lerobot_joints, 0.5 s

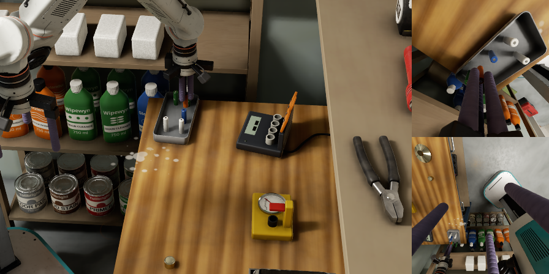R joints 128 19 90 100 88 118 -137, 432 49 354, 0 0 -100, 0 -100 0, 116. L joints 147 12 -65 124 55 -45 -78, 261 615 75, 0 0 -100, 17 -99 0, 12. Torso joints 722. Camera 1459 -375 1302, -56 50 -67, 66 75 1
{"right_j1.pos": 127.6, "right_j2.pos": 19.4, "right_j3.pos": 90.4, "right_j4.pos": 100.2, "right_j5.pos": 87.5, "right_j6.pos": 118.0, "right_j7.pos": -136.9, "right_grip.pos": 100, "left_j1.pos": 146.8, "left_j2.pos": 12.5, "left_j3.pos": -65.4, "left_j4.pos": 123.7, "left_j5.pos": 54.6, "left_j6.pos": -44.9, "left_j7.pos": -77.7, "left_grip.pos": 11, "t1.pos": 721.9}

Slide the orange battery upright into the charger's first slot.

{"right_j1.pos": 127.5, "right_j2.pos": 19.2, "right_j3.pos": 90.3, "right_j4.pos": 100.1, "right_j5.pos": 87.5, "right_j6.pos": 117.9, "right_j7.pos": -136.9, "right_grip.pos": 100, "left_j1.pos": 145.1, "left_j2.pos": 10.5, "left_j3.pos": -65.7, "left_j4.pos": 110.5, "left_j5.pos": 52.5, "left_j6.pos": -59.2, "left_j7.pos": -68.3, "left_grip.pos": 0, "t1.pos": 722.6}
